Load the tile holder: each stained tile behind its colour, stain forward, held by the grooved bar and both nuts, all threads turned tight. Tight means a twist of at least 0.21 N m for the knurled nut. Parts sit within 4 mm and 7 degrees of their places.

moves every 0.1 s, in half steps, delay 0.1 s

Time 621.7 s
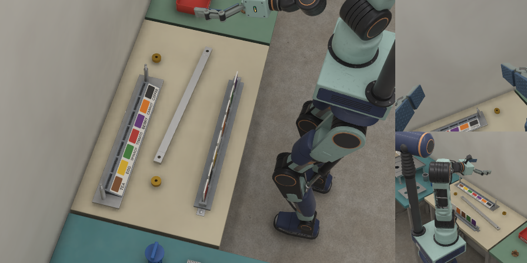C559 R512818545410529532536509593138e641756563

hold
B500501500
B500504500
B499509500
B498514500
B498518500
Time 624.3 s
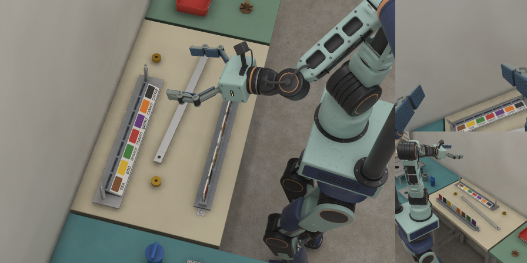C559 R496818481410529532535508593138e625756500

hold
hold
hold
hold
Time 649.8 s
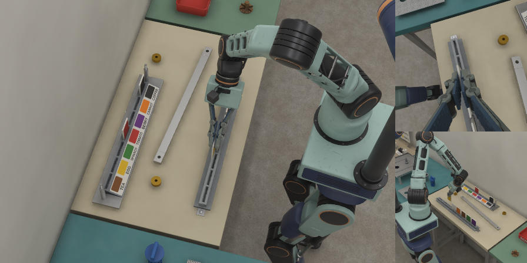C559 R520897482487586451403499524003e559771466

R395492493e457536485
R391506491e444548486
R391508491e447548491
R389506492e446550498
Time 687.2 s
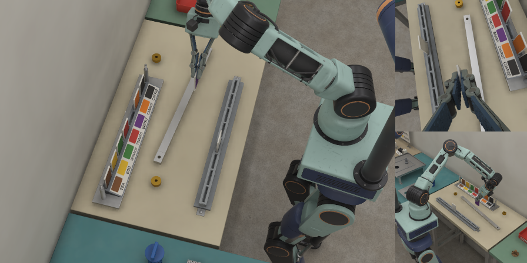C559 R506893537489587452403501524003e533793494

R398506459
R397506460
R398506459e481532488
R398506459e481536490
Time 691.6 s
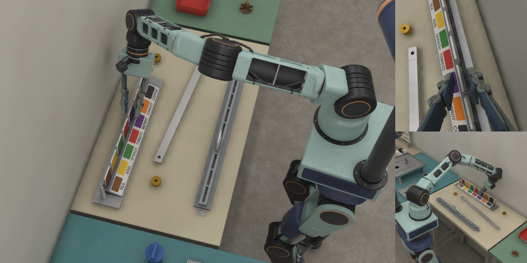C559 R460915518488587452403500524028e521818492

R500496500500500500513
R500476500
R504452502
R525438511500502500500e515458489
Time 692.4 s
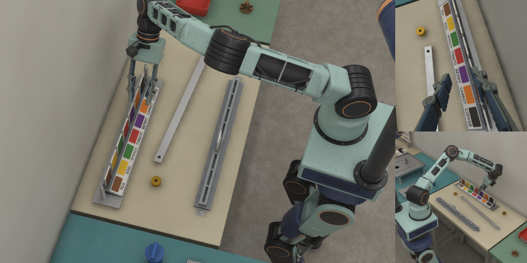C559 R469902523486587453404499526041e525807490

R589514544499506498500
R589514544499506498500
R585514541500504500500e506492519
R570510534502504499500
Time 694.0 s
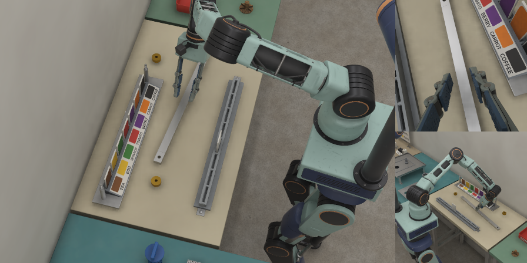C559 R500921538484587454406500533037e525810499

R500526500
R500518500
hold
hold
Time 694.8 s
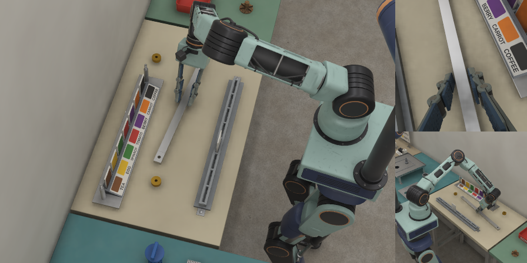C559 R500926538483587454406500533024e524813501

hold
hold
hold
hold
R500480500
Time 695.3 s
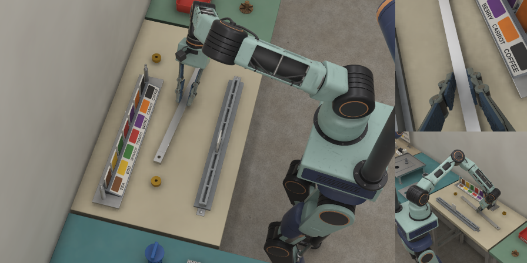C559 R500926538484587454406500533024e524813501

R500454500e507476489
R500426500e515458482
R497408499e521448481
R487402489e523446475
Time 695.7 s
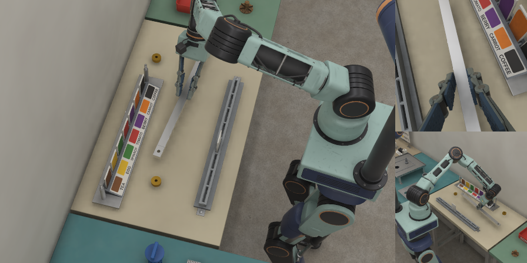C559 R500915538483587454406500533024e526808498

R471410477497498499500e521454472
R448440461500496500500e512474468
R428468446500494500500e503494464
R419490438500494500500e495510466
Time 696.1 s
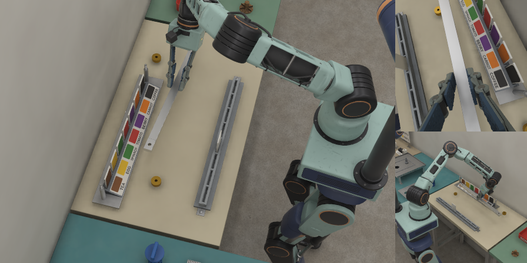C559 R492899531485587454405500532024e530798491

R416500437498494501500e490518471
R416502437499494503500
R415502436499494503500
R419502438500496500500
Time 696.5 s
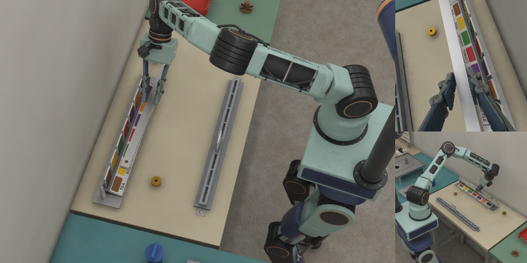C559 R473899518487587453404500527024e528801485

R421502442498496501500e487530485
R437502453499496503500
R457500469
R479498484
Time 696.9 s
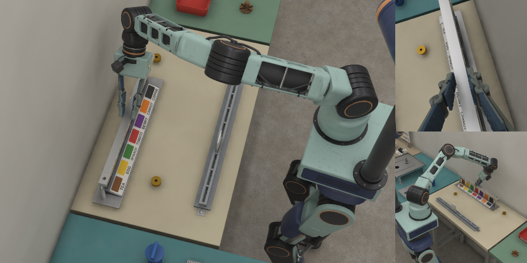C559 R458900506489587453403500524024e525808481

R495498496
hold
hold
hold
R501504502
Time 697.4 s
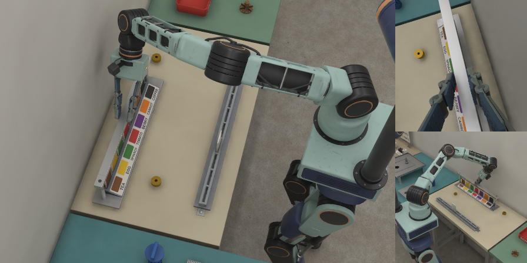C559 R456900505488587453403500524024e525808481

R501512502
R500514500
R500510500
R500508500
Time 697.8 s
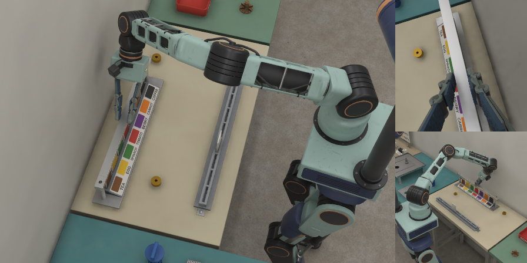C559 R456902505488587452403500524024e524809481

R501506502
R501504502
hold
R500498500
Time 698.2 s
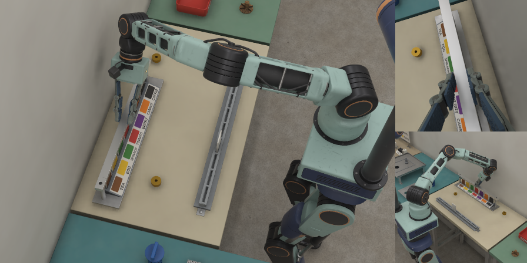C559 R456904505488587453403500524024e524810482

hold
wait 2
R500508500
R500518500
R500520500
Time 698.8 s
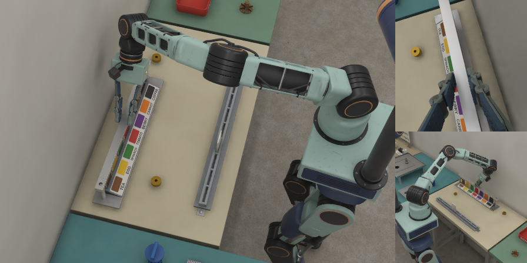C559 R456905505488587453403500524024e524811482

R501516502
R501508502
R500502500
hold
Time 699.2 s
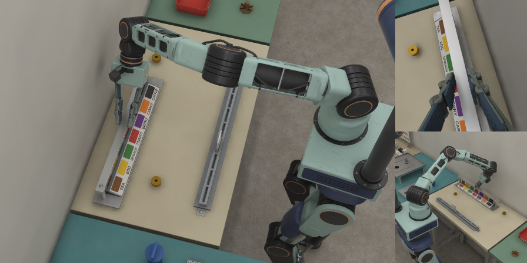C559 R456908505488587452403500524024e523812482

hold
R500504500500500500522
hold
hold
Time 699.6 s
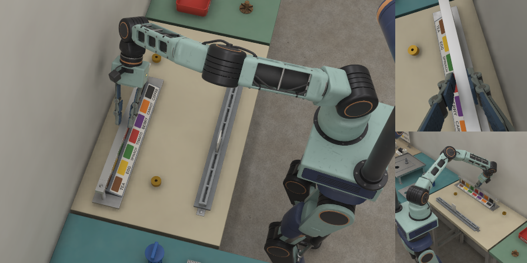C559 R456909505488587452403500524030e523812483

hold
hold
hold
R500476500e505492493
R501448502502498499500e509480492
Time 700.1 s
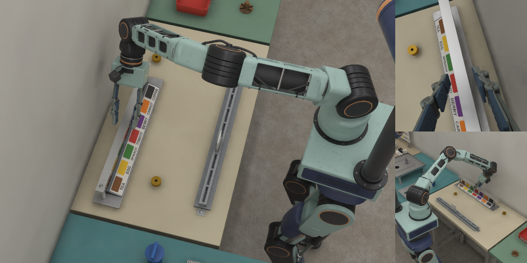C559 R456909505488587452403500524046e523813483

R505428518504486502500e511472507
R511428540506470506507e509476525
R518454568510450510500e500498544
R522484587514434513500e494518554
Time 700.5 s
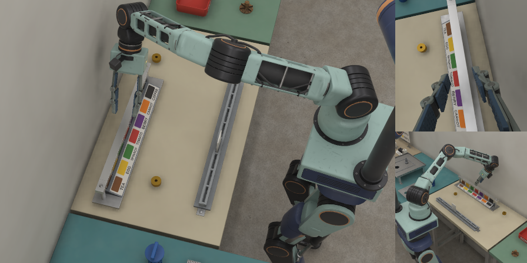C559 R458895509491588454401497513046e525808484

R526500598515426514500e493526557
R529506599516426516500
R530506598516426516500
R530506598516426516500
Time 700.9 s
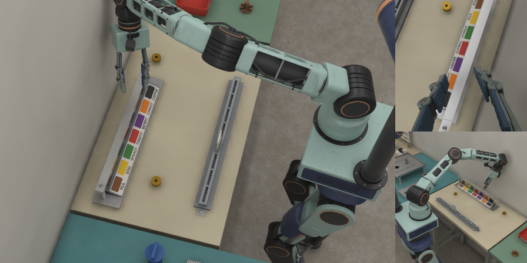C559 R463893529504593463409488461053e524812496

R526506598516426516500
R521506601519424517500e502506524
R520506599519424517500e503502517
R522506600519424517500e504494516
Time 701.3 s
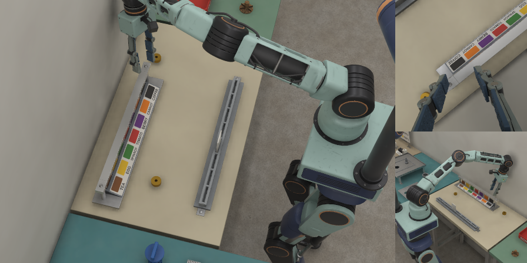C559 R469895551509597479446487417053e524813504

R523510597516426516500
R524518595516428516500
R519542574514442513500
R514562552512460509500
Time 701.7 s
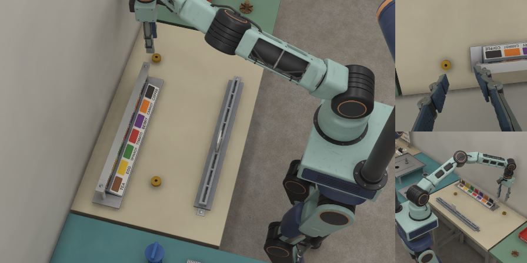C559 R474897572504600495499495400053e526811509

R506564527507478505500
R502548508
R500526500
Re494510494
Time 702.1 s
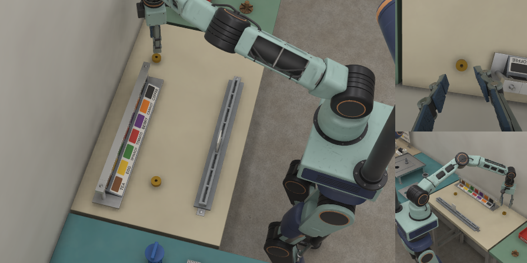C559 R476909579500600501519501402053e526814511

hold
hold
hold
hold
R499520498500500500493
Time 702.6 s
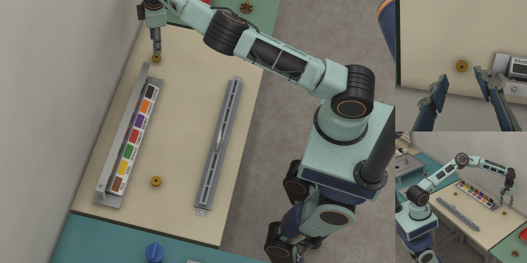C559 R476910579500600501519501402053e525815510

R499540498
R500552500
R500552500
R500544500
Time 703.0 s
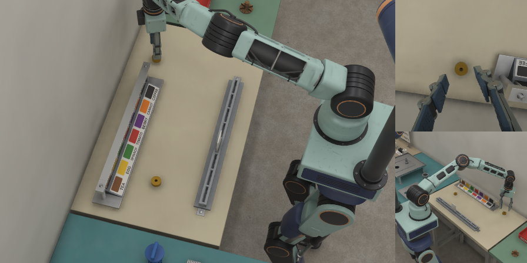C559 R476917579500600501519501402053e524819511

R500534500
R500526500
R500522500
R499514498
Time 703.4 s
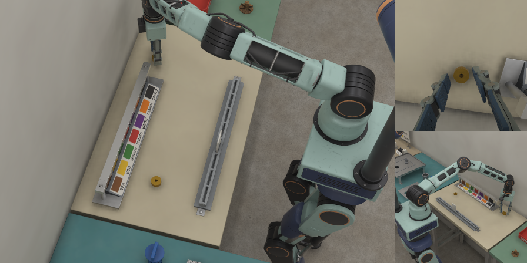C559 R476925579500600501519501402046e523823512

hold
hold
R500500500500500500460
R500500500500500500460
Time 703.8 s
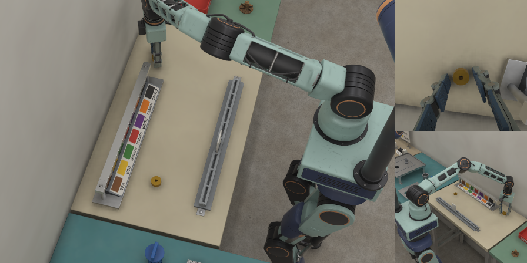C559 R476927579500600501519501402046e523824512

R500500500500500500460
R500500500500500500465
hold
hold
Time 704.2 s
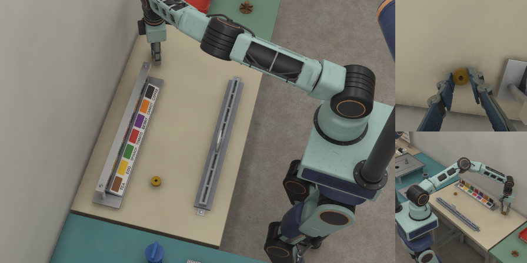C559 R476927579500600501519501402029e523824512

hold
hold
R500474500
R500446500e504474491
R500420500e506464487
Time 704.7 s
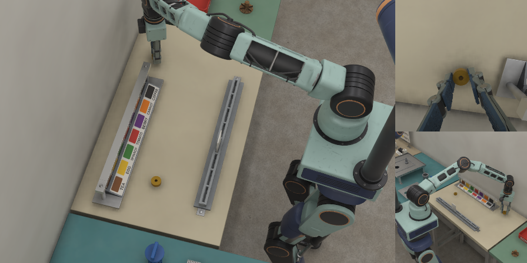C559 R475924579500600501519501402029e523823512

R499406498500496500500e510454490
R498400492499480498500e516448491
R497406483499458498500e516450488
R492428474499436498500e516456484
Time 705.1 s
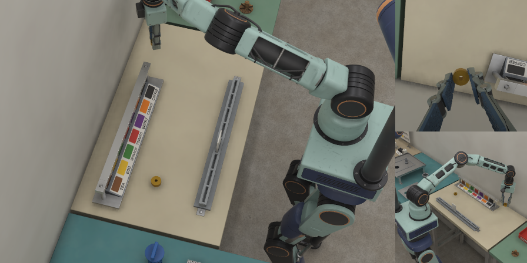C559 R475904578500600501529501404029e526813509

R490452466500422500500e513460483
R489468465500414500500e512466484
R491476464499412498500e511472487
R491482464499414498500e509476488
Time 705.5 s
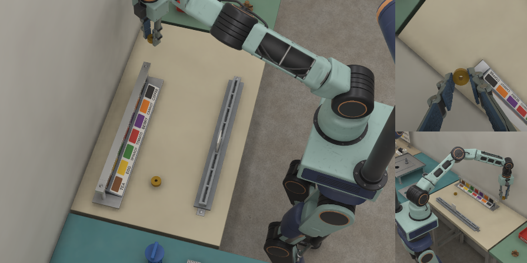C559 R473893571500600501577501437029e529804505

R489486465498412501500e512476489
R489488465498414501500
R489486465500414500500
R489486465500414500500
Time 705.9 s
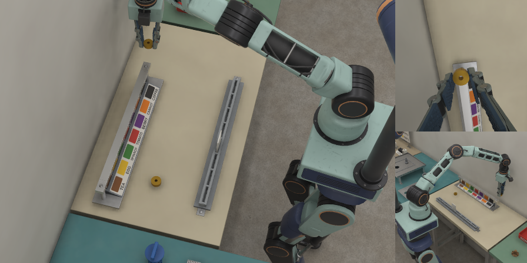C559 R471890563500600501600500497029e531798503

R492488465499418498500
R494490473500436500500e507486492
R495492482500456500500
R498496492500476500500
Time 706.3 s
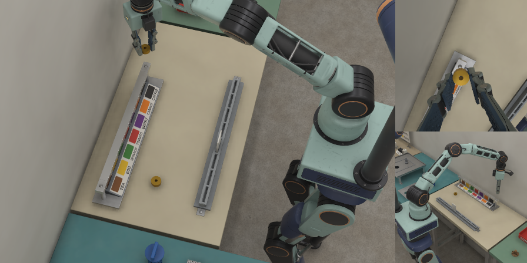C559 R469888556500600501587500549029e534794501

R499500498
hold
hold
R500520500
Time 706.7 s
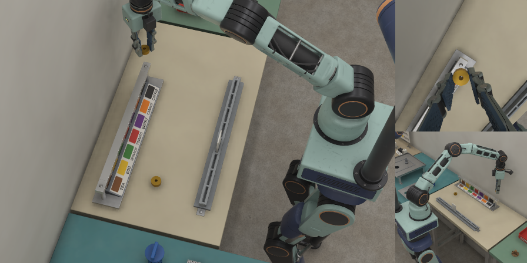C559 R469888556500600501583499555029e534793501

R499540498
R499554498
R499556498
R500546500
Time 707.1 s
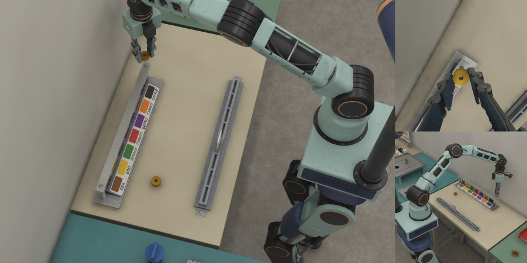C559 R469897555500600501583499555029e532796502

R500530500e498506513
R502520499
R500514500
R500512500
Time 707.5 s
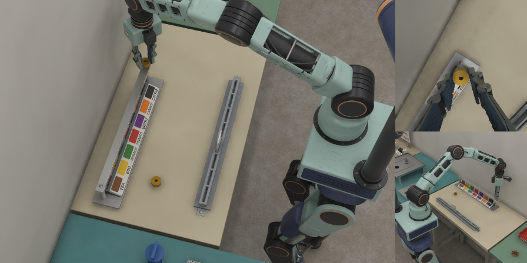C559 R469903555500600501584500555029e531798504

R500512500
hold
R497504499
hold
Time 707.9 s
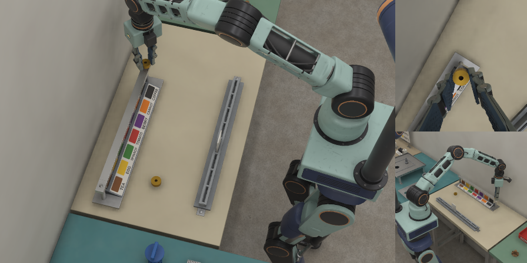C559 R469905556500600501584499555029e531799504

hold
R497504499500542500500
R497504499500584500500
R497504499501602502500e487514477
R497504499501602502500
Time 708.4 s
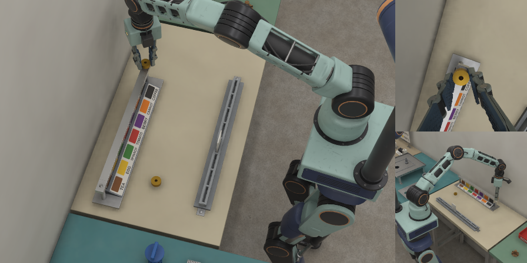C559 R469905556500600501596499527029e530800503

R498504501500604500500
R498504501500604500500e488518479
R500504500500604500500
R500504500502604499500
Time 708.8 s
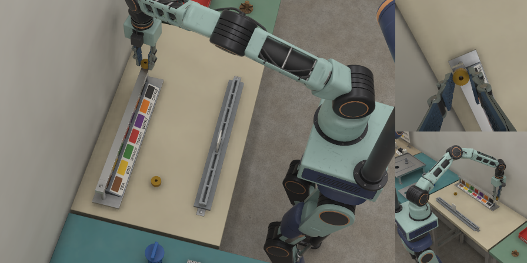C559 R469905556500600500589500454029e528803498

R500504500502604499500e489520476
R500504500500604500500
R500504500500604500500
R500504500500604500500e491520480
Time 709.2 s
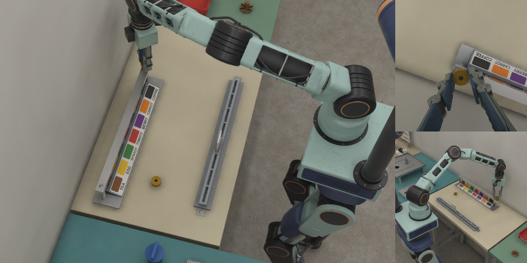C559 R469905556500600500532500405029e526807495

R500502500502604499500
R499502498502604499500
R499502498500604500500
R499502498501604502500e492520482
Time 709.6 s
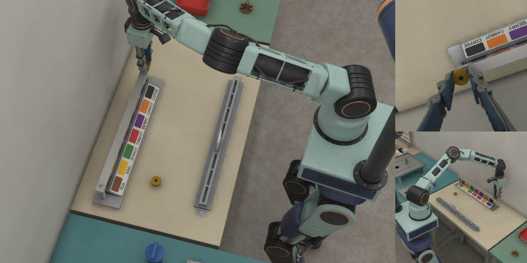C559 R469905556500600501457501410029e524810491

R499502498500602500500
R499502498500600500500
R499502498500602500500e492522486
R499502498500602500500
